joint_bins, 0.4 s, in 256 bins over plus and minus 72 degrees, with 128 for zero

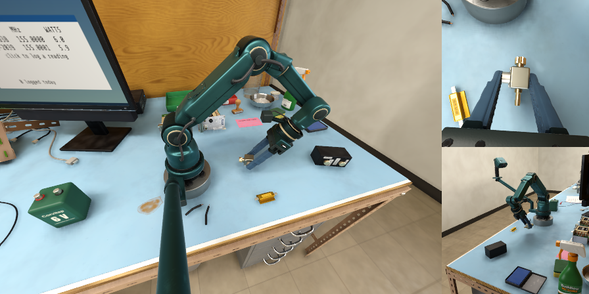R joints 5 42 87 9 84 13, 206 -20 57, -52 21 -83, 38 93 0, 39. Camera 22 -319 414, 20 72 -66, 96 -27 0

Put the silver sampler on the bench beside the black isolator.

147 123 130 151 118 164 0
